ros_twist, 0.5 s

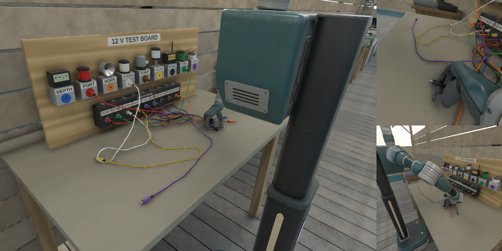R 351 -341 -4, -39 21 -90, 45 89 2, 8, tips 19 30 106, 18 62 108, 7 43 74, -10 40 66, -21 39 60. Base. Camera -169 574 557, 53 -71 -46, -78 -62 5

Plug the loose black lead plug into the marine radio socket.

twist: {linear: {x: 0.000, y: 0.000, z: 0.000}, angular: {x: 0.00, y: 0.00, z: 0.00}}
gripper: {position: 0.003}
thumb: {thumb_x: 0.000, thumb_y: 0.001, thumb_z: -0.001}
index: {index_x: 0.001, index_y: -0.005, index_z: -0.002}
middle: {middle_x: 0.000, middle_y: 0.000, middle_z: 0.000}
ring: {ring_x: 0.000, ring_y: 0.000, ring_z: 0.000}
little: {little_x: 0.000, little_y: 0.000, little_z: 0.000}
cmd_vel: {linear: {x: 0.000, y: 0.000}, angular: {z: 0.000}}
